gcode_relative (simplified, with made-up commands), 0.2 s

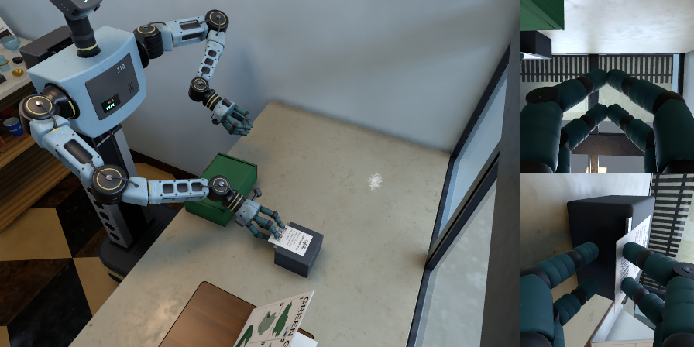R 733 -91 65, 89 0 -46, 46 0 89, 19, tips 19 -15 130, 19 20 131, -19 20 131, -19 -15 130. L 481 196 164, 90 -5 -43, 6 100 0, 0, tips 19 6 130, 19 -7 130, -19 -6 130, -19 7 130. Base. Camera 986 -688 1024, -31 61 -73, 89 46 0

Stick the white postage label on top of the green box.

T1 G91 G1 X0.1 Y-0.3 Z-0.8 A0.0 B0.0 C0.0 S1.3
T2 G91 G1 X0.6 Y-0.1 Z0.2
